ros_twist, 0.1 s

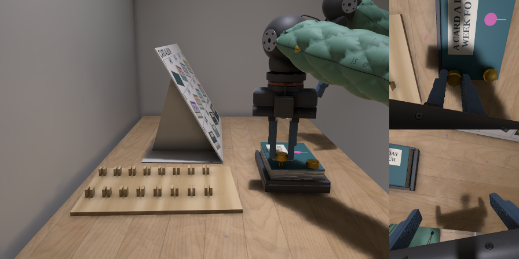R 505 -281 963, 34 -3 -94, 34 -93 15, 110. L 608 -5 874, 0 0 -100, -98 20 0, 22. Base. Camera 732 635 1092, 6 -96 -26, -100 -6 -1

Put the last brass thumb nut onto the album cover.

right_twist: {linear: {x: 0.000, y: 0.000, z: 0.000}, angular: {x: 0.00, y: 0.00, z: 0.00}}
right_gripper: {position: 0.110}
left_twist: {linear: {x: 0.000, y: 0.001, z: -0.021}, angular: {x: 0.00, y: 0.00, z: 0.00}}
left_gripper: {position: 0.000}
cmd_vel: {linear: {x: 0.000, y: 0.000}, angular: {z: 0.00}}
